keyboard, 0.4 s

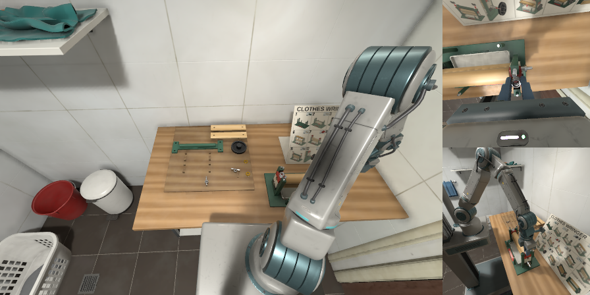R 502 634 368, -1 100 0, 100 1 1, 19. Base. Camera 1567, 0 78 62, 100 0 0

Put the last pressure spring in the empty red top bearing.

> f5 x19
